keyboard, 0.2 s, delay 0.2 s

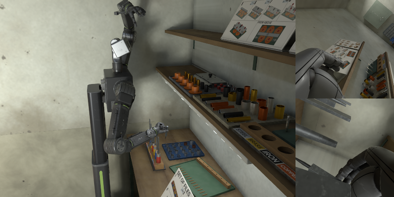R 113 756 1565, 90 25 34, -28 -24 93, 6, tips 13 29 105, 21 48 106, 6 48 106, -8 35 47, -18 35 43. L -56 28 1516, 40 80 -46, -34 59 73, 81, tips 13 10 103, 18 -89 104, 3 -90 105, -11 -90 102, -24 -88 86. Base. Camera 1816, -1 32 95, 100 2 0

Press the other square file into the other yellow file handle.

R> a19 f25 w8 k3 e2 l2 x6 L> a1
